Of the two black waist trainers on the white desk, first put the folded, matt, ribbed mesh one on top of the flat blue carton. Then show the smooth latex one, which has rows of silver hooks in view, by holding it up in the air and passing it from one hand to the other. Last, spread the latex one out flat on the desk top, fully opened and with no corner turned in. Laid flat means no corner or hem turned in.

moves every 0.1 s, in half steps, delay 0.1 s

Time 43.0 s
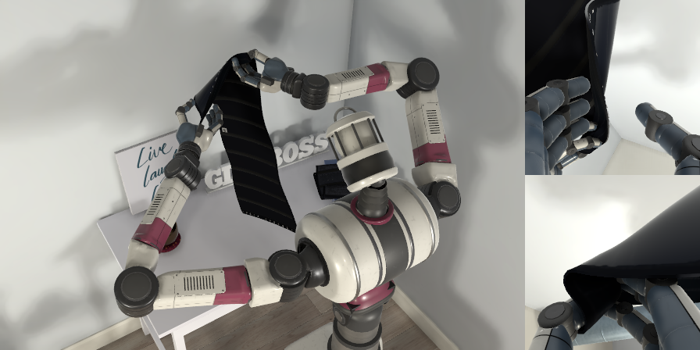C543 R478713596415491551479596483000t500498643i523494643m500513650r477491641e601729595 L451739576513485598414449504044t500532645i523470647m500470647r477470647e423772446

hold
hold
hold
hold
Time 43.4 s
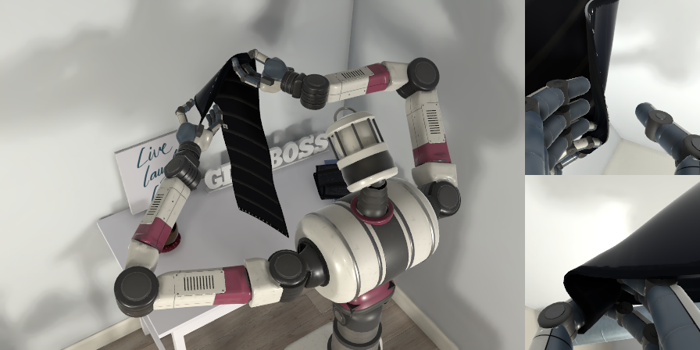C543 R478713596415491551479596483000t500498643i523494643m500513650r477491641e601729595 L451739576513485598414449504044t500532645i523470647m500470647r477470647e423772446

hold
hold
hold
hold
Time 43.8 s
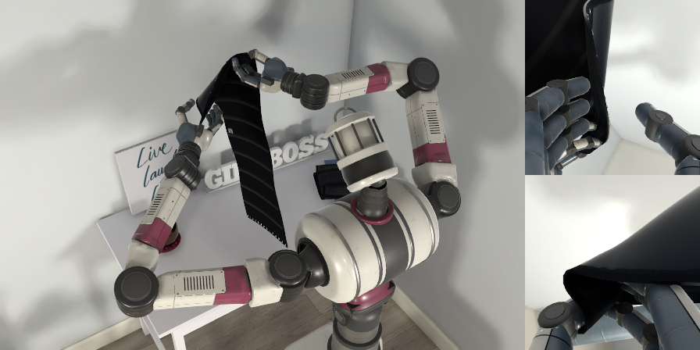C543 R478713596415491551479596483000t500498643i523494643m500513650r477491641e601729595 L451739576513485598414449504044t500532645i523470647m500470647r477470647e423772446

hold
hold
hold
hold
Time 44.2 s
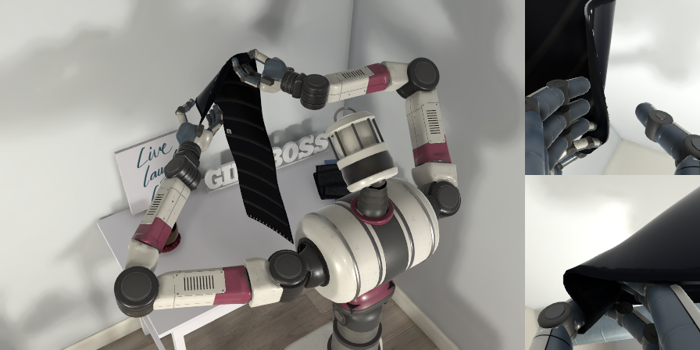C543 R478713596415491551479596483000t500498643i523494643m500513650r477491641e601729595 L451739576513485598414449504044t500532645i523470647m500470647r477470647e423772446

hold
hold
hold
hold
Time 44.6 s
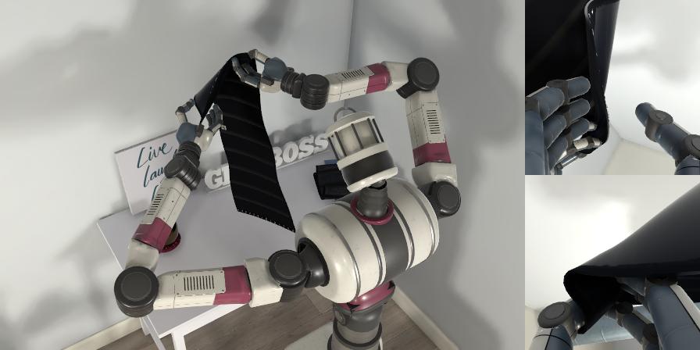C543 R478713596415491551479596483000t500498643i523494643m500513650r477491641e601729595 L451739576513485598414449504044t500532645i523470647m500470647r477470647e423772446

hold
hold
hold
hold
